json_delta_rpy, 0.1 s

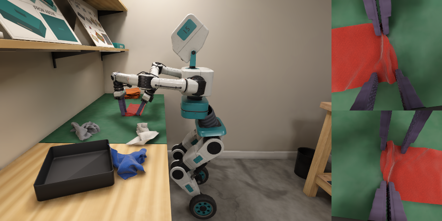R 442 116 22, 46 -6 -89, 0 -100 7, 4. L 544 111 20, -14 -3 -99, 0 100 -3, 38. Base. Camera 172 1336 443, 6 -95 -31, -100 -7 2

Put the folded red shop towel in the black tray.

{"right": {"grip": 0.02}, "left": {"position": {"x": -0.3, "y": 0.5, "z": -0.7}}}
